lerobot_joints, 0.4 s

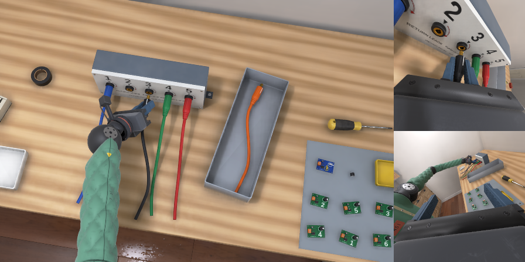R joints 29 26 -6 133 -74 75 -5, 548 -93 338, -4 99 -11, 95 0 -30, 110. L joints 32 91 -50 75 -25 35 -36, 720 900 80, 80 -28 -53, 6 -84 54, 21. Torso joints 604. Camera 251 672 1280, 33 5 -94, 22 -98 2
{"right_j1.pos": 28.9, "right_j2.pos": 26.4, "right_j3.pos": -6.0, "right_j4.pos": 133.1, "right_j5.pos": -74.0, "right_j6.pos": 74.7, "right_j7.pos": -5.3, "right_grip.pos": 100, "left_j1.pos": 31.5, "left_j2.pos": 90.7, "left_j3.pos": -50.2, "left_j4.pos": 74.7, "left_j5.pos": -24.7, "left_j6.pos": 35.3, "left_j7.pos": -36.0, "left_grip.pos": 19, "t1.pos": 604.3}

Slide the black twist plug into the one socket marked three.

{"right_j1.pos": 28.9, "right_j2.pos": 26.5, "right_j3.pos": -6.0, "right_j4.pos": 133.1, "right_j5.pos": -73.9, "right_j6.pos": 74.7, "right_j7.pos": -5.3, "right_grip.pos": 100, "left_j1.pos": 31.5, "left_j2.pos": 90.4, "left_j3.pos": -50.1, "left_j4.pos": 74.3, "left_j5.pos": -24.0, "left_j6.pos": 35.4, "left_j7.pos": -36.6, "left_grip.pos": 9, "t1.pos": 604.4}
